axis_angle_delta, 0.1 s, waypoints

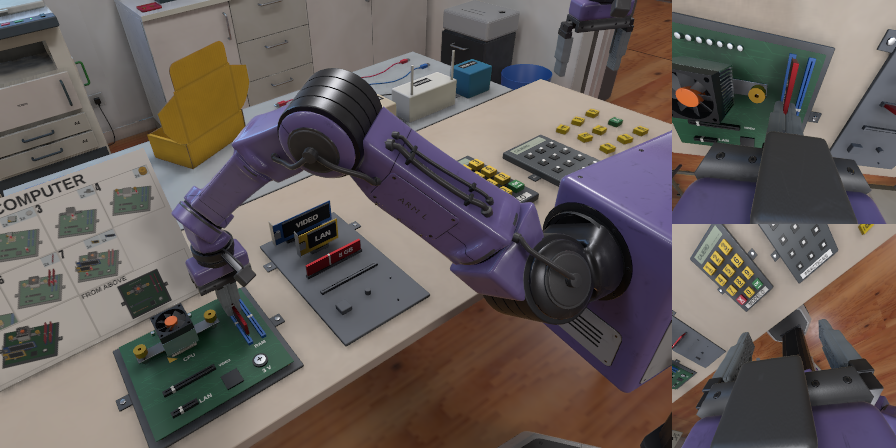R 421 -230 319, 0 0 -100, -39 -92 0, 94. L 458 540 52, 0 0 -100, 10 -99 0, 5. Base. Camera -204 612 718, 72 -32 -62, -46 -88 -8

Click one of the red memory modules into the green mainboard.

right position: -0.1 0.0 0.0; rotation: 0.58 0.67 0.45 0.2
left position: -0.1 0.1 -0.3; rotation: 0.83 -0.53 0.15 0.1; gripper: 0.0
base: 0.0 0.0 -0.1
